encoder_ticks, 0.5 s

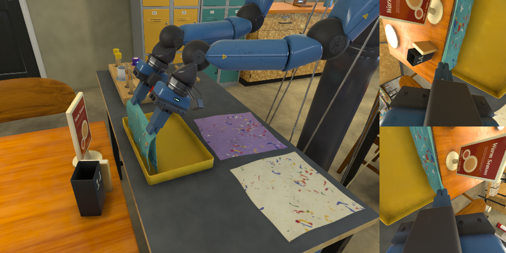R joints -10 19 71 -6 -58 -78, 667 -133 131, 54 0 -84, 84 1 54, 2. L joints -21 24 64 -13 -58 -65, 666 42 132, 54 1 -84, -84 -1 -54, 2. Torso joints 802. Base. Camera 821 586 509, -37 -75 -54, -91 41 5
1934,2269,2852,1976,1391,1155,2,1813,2322,2773,1895,1391,1312,2,802,0,0,2048

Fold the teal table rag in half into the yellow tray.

1934,2273,2839,1975,1400,1157,0,1814,2326,2760,1894,1401,1314,0,802,0,0,2048
